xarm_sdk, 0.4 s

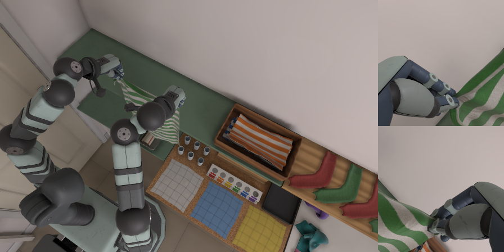R 492 -89 816, 25 2 -97, 97 6 25, 0, tips 11 37 105, 18 42 105, 4 42 107, -10 38 102. L 492 135 803, 24 -2 -97, -97 7 -24, 0, tips 15 -32 106, 18 -43 106, 4 -36 104, -11 -38 102. Base. Camera 179 -287 1431, 39 17 -91, 50 -86 6
right.set_servo_cartesian([492.0, -88.9, 816.3, 165.7, -0.3, 93.4])
right.set_gripper_position(0)
right.move_thumb(10.5, 37.5, 104.7)
right.move_index(18.3, 41.6, 105.4)
right.move_middle(3.5, 41.5, 106.6)
right.move_ring(-10.0, 37.9, 101.7)
left.set_servo_cartesian([492.4, 135.3, 803.1, -166.2, 0.0, -94.4])
left.set_gripper_position(0)
left.move_thumb(14.5, -32.1, 105.5)
left.move_index(18.3, -43.2, 105.9)
left.move_middle(3.8, -36.4, 104.1)
left.move_ring(-10.6, -38.1, 102.0)
base.move(0.0, 0.0, 0.0)

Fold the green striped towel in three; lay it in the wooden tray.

right.set_servo_cartesian([491.7, -85.5, 816.6, 165.7, -0.2, 93.4])
right.move_thumb(16.8, 68.9, 87.0)
right.move_index(15.2, 21.2, 94.8)
right.move_middle(4.6, 28.5, 99.2)
left.set_servo_cartesian([492.2, 138.6, 802.9, -166.2, -0.2, -94.4])
left.move_thumb(17.4, -65.7, 87.7)
left.move_index(15.1, -21.2, 95.4)
left.move_middle(4.4, -29.9, 100.2)
left.move_ring(-10.6, -38.3, 102.0)
base.move(0.9, -8.4, 0.0)
